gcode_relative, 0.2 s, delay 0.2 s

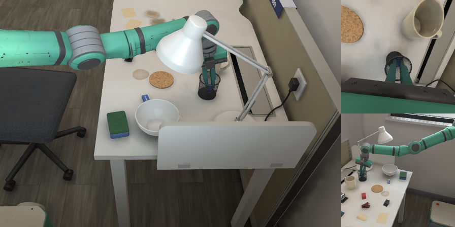R 814 371 48, 21 2 -98, 97 11 21, 12. Camera 569 -533 895, 8 66 -74, 100 -5 6

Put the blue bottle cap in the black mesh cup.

G91 G1 X0.1 Y-0.1 Z0.0 A0.0 B0.0 C0.0 S27.4
